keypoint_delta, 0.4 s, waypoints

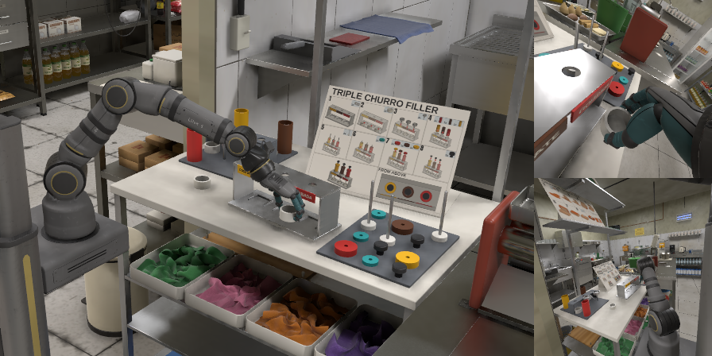R 86 807 1595, 20 95 23, 75 0 -66, 41, tips 14 10 105, 18 65 106, 3 63 105. Base. Camera 890, 1 41 91, 100 -3 0

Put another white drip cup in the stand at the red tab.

R512539521516501489491501505t502520497i499486497m501493498 B500500500
